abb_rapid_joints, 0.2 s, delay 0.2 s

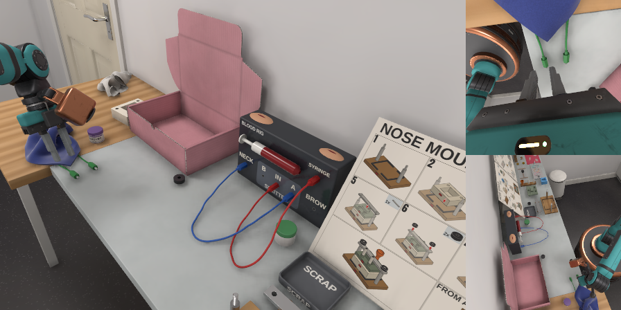R joints -60 1 108 -17 84 129, 393 442 65, 15 -33 -93, 91 42 0, 25. Camera 470 -372 554, 36 75 -56, 91 -42 3
MoveAbsJ [-60.0,1.4,107.8,-17.3,83.6,129.2], vmax, fine, tool0;
g_MoveTo 24.9;

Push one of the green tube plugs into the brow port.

MoveAbsJ [-58.7,2.1,110.8,-17.8,79.7,129.2], vmax, fine, tool0;
g_MoveTo 24.4;
